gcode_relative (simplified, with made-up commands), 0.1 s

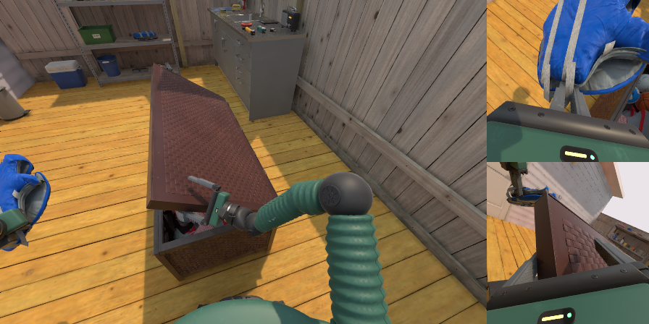R 508 182 793, 45 89 3, 62 -33 71, 110. L 391 646 821, 45 46 -77, 72 -70 0, 13. Base. Camera 114 3 1354, 70 -3 -71, -4 -100 1

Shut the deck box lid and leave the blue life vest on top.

T1 G91 G1 X-4.2 Y12.3 Z-21.0 A-2.4 B-0.7 C0.8 S110.0
T2 G91 G1 X0.3 Y-0.1 Z-0.1 A0.0 B0.0 C0.0 S0.0
